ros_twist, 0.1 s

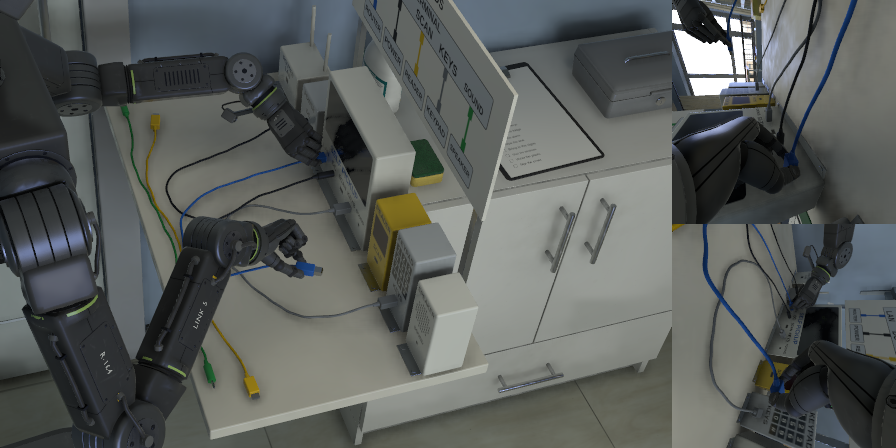R 462 -116 971, 60 -37 -71, 52 85 0, 5, tips 13 27 104, 13 52 106, 5 38 53, -9 36 47, -18 35 43. L 628 176 897, 70 -9 -71, 12 99 0, 3, tips 16 -29 104, 14 -51 106, 6 -38 53, -8 -36 47, -18 -35 43. Base. Camera -84 -1143 2263, 35 60 -72, 90 -42 9

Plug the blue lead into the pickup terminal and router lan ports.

right_twist: {linear: {x: -0.004, y: -0.002, z: 0.002}, angular: {x: 0.00, y: 0.00, z: 0.00}}
right_gripper: {position: 0.000}
right_thumb: {thumb_x: 0.000, thumb_y: 0.000, thumb_z: 0.000}
right_index: {index_x: 0.000, index_y: 0.000, index_z: 0.000}
right_middle: {middle_x: 0.000, middle_y: 0.000, middle_z: 0.000}
right_ring: {ring_x: 0.000, ring_y: 0.000, ring_z: 0.000}
right_little: {little_x: 0.000, little_y: 0.000, little_z: 0.000}
left_twist: {linear: {x: 0.010, y: 0.003, z: 0.001}, angular: {x: 0.00, y: 0.00, z: 0.00}}
left_gripper: {position: 0.000}
left_thumb: {thumb_x: 0.000, thumb_y: 0.000, thumb_z: 0.000}
left_index: {index_x: 0.000, index_y: 0.000, index_z: 0.000}
left_middle: {middle_x: 0.000, middle_y: 0.000, middle_z: 0.000}
left_ring: {ring_x: 0.000, ring_y: 0.000, ring_z: 0.000}
left_little: {little_x: 0.000, little_y: 0.000, little_z: 0.000}
cmd_vel: {linear: {x: 0.000, y: 0.000}, angular: {z: 0.00}}
